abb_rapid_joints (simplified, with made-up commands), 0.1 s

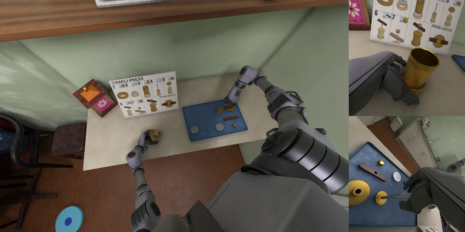R joints -4 56 41 -91 100 -7, 249 -569 136, 28 25 -93, -66 75 0, 32, tips 15 24 124, 23 70 125, 5 70 125, -11 40 66, -27 38 60. L joints 11 -9 38 -114 39 133, 443 -56 11, -22 -68 -70, -97 24 8, 57, tips 15 3 124, 25 -95 126, 5 -43 74, -11 -40 66, -27 -37 60. Torso joints 626. Base. Camera 201 -38 913, 27 -25 -93, -68 -73 0
T_ROB_R: MoveAbsJ [-4.2,56.5,41.1,-90.6,100.0,-7.4], v10, fine, tool0;
T_ROB_R: g_MoveTo 31.8;
T_ROB_R: Set_thumb [15.1,23.6,124.3];
T_ROB_R: Set_index [22.6,70.4,125.4];
T_ROB_R: Set_middle [5.0,70.4,125.3];
T_ROB_R: Set_ring [-11.3,40.2,66.2];
T_ROB_R: Set_little [-27.0,37.6,59.5];
T_ROB_L: MoveAbsJ [11.2,-8.8,37.9,-113.5,38.7,132.7], v10, fine, tool0;
T_ROB_L: g_MoveTo 57.1;
T_ROB_L: Set_thumb [15.0,2.8,124.4];
T_ROB_L: Set_index [24.9,-95.4,125.8];
T_ROB_L: Set_middle [5.0,-43.3,74.4];
T_ROB_L: Set_ring [-11.3,-40.2,65.7];
T_ROB_L: Set_little [-27.0,-37.2,59.5];
Set_torso [626.0];
Set_base [0.0,0.0,0.0];

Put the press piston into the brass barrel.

T_ROB_R: MoveAbsJ [-4.6,56.6,41.4,-90.3,99.9,-7.1], v20, fine, tool0;
T_ROB_R: g_MoveTo 29.7;
T_ROB_R: Set_thumb [15.1,25.6,124.3];
T_ROB_R: Set_index [22.6,68.4,125.4];
T_ROB_R: Set_middle [5.0,68.4,125.3];
T_ROB_R: Set_ring [-11.3,40.2,66.5];
T_ROB_R: Set_little [-27.1,37.7,60.3];
T_ROB_L: MoveAbsJ [11.2,-8.8,37.7,-113.1,38.8,132.6], v20, fine, tool0;
T_ROB_L: g_MoveTo 55.8;
T_ROB_L: Set_thumb [15.0,0.9,124.4];
T_ROB_L: Set_index [24.9,-94.4,125.8];
T_ROB_L: Set_middle [5.0,-43.3,74.5];
T_ROB_L: Set_ring [-11.5,-39.7,64.9];
T_ROB_L: Set_little [-27.1,-37.1,59.5];
Set_base [0.0,0.1,0.0];
